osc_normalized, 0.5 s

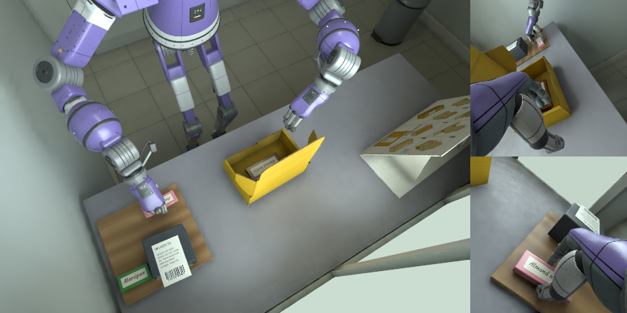R 484 -366 25, 0 0 -100, 100 7 0, 21, tips 15 21 124, 15 70 125, 7 44 69, -10 40 61. L 464 141 129, -1 7 -100, -16 99 7, 62, tips 15 -8 124, 21 -85 125, 4 -86 125, -13 -86 122. Base. Camera 806 -300 935, -35 22 -91, 48 88 3

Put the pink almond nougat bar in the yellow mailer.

[-0.087, 0.047, 0.409, 0.000, 0.000, 0.000, 0.87, -0.004, -0.004, -0.007, 0.005, -0.006, -0.005, 0.000, 0.000, -0.021, 0.000, 0.007, -0.020, 0.000, 0.000, 0.000, 0.000, 0.000, 0.000, -0.30, 0.000, 0.000, 0.000, 0.000, 0.000, 0.000, 0.000, 0.000, 0.000, 0.000, 0.000, 0.000, 0.000, 0.000, 0.000]
